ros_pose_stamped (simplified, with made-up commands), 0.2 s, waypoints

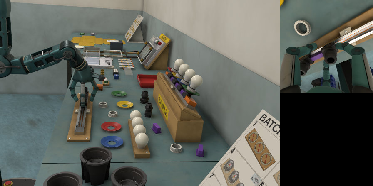R 369 84 840, 1 -1 -100, -77 -63 0, 60, tips 0 -38 152, 33 19 153, -33 19 152. Base. Camera 630 -1074 1318, -1 94 -34, 100 4 7
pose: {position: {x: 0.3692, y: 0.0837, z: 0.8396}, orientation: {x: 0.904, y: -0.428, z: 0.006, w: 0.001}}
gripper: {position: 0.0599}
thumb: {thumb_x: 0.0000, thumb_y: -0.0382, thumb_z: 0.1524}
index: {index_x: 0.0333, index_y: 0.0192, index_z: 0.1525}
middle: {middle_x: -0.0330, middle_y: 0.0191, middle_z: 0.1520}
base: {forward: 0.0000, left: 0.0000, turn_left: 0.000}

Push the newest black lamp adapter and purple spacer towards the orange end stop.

pose: {position: {x: 0.3696, y: 0.0808, z: 0.8396}, orientation: {x: 0.904, y: -0.428, z: 0.002, w: -0.002}}
gripper: {position: 0.0488}
thumb: {thumb_x: 0.0000, thumb_y: -0.0312, thumb_z: 0.1524}
index: {index_x: 0.0293, index_y: 0.0172, index_z: 0.1515}
middle: {middle_x: -0.0270, middle_y: 0.0161, middle_z: 0.1520}
